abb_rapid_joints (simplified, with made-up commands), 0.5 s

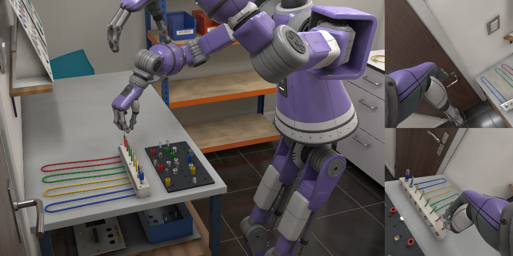R joints 50 44 -43 106 43 -68 22, 503 -167 107, 0 0 -100, 93 37 0, 4, tips 14 37 124, 24 56 126, 6 55 125, -10 42 58. L joints 110 37 -48 85 63 -108 35, 536 209 497, 0 0 -100, -100 0 0, 96, tips 15 12 123, 21 -106 124, 4 -106 125, -13 -107 122. Torso joints 516. Base. Camera 765 1156 773, -31 -84 -45, -94 35 -1
T_ROB_R: MoveAbsJ [50.0,43.9,-42.9,105.7,43.5,-67.9,22.3], v10, fine, tool0;
T_ROB_R: g_MoveTo 3.6;
T_ROB_R: Set_thumb [14.5,36.8,124.2];
T_ROB_R: Set_index [23.9,56.2,125.6];
T_ROB_R: Set_middle [5.8,54.6,125.1];
T_ROB_R: Set_ring [-10.1,42.5,57.8];
T_ROB_L: MoveAbsJ [109.8,36.7,-48.3,84.7,62.9,-108.0,34.8], v10, fine, tool0;
T_ROB_L: g_MoveTo 96.0;
T_ROB_L: Set_thumb [15.1,12.0,123.1];
T_ROB_L: Set_index [21.1,-105.7,124.2];
T_ROB_L: Set_middle [4.0,-106.2,125.3];
T_ROB_L: Set_ring [-12.5,-106.9,121.5];
Set_torso [516.1];
Set_base [0.0,0.0,0.0];

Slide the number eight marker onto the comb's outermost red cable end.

T_ROB_R: MoveAbsJ [50.1,44.0,-42.0,103.7,41.6,-68.3,24.6], v50, fine, tool0;
T_ROB_R: g_MoveTo 0.0;
T_ROB_R: Set_thumb [15.5,43.9,121.8];
T_ROB_R: Set_index [22.9,51.6,123.9];
T_ROB_R: Set_middle [5.8,52.1,123.7];
T_ROB_R: Set_ring [-10.0,43.0,56.7];
Set_base [-0.1,-0.1,0.0];
